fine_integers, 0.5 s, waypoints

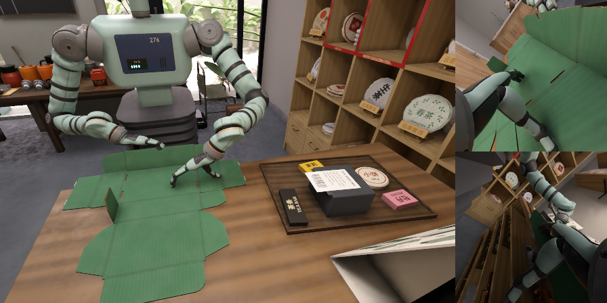R 286 -33 864, 17 36 -92, 37 84 40, 81, tips 13 -31 89, 18 110 90, 4 108 92. L 451 104 857, 2 -2 -100, -2 100 -2, 81, tips 13 32 88, 18 -110 89, 3 -111 90. Base. Camera 1007 64 1336, -81 20 -55, 24 97 0
28578,-3332,86406,6124,29245,6004,8060,1322,-3078,8892,1785,11033,8973,412,10769,9237,45129,10359,85702,-262,31233,-372,8060,1297,3164,8820,1812,-10997,8935,286,-11114,9034,0,0,0

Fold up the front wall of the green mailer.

32585,-4560,90124,5201,30846,788,8060,1271,-3090,8935,1738,11043,8944,112,11469,8837,45043,10598,84173,-376,31372,168,8060,1506,2461,9375,1814,-10992,8937,286,-8914,10034,0,-3,-1
